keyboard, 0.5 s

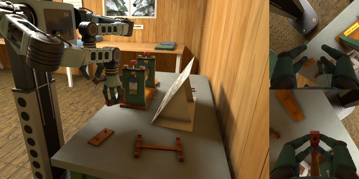R -101 370 811, 1 100 0, -55 0 83, 17, tips 18 -15 130, 19 18 131, -19 12 129, -19 -10 128. L -210 271 902, 1 100 1, 87 -1 50, 36, tips 19 26 131, 19 -26 131, -19 -26 131, -19 25 131. Base. Camera 481, 0 36 93, 100 -1 0

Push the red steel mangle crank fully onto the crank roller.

R> d1 f1 w1 x15 L> d2 w2 B 47 35 0.3
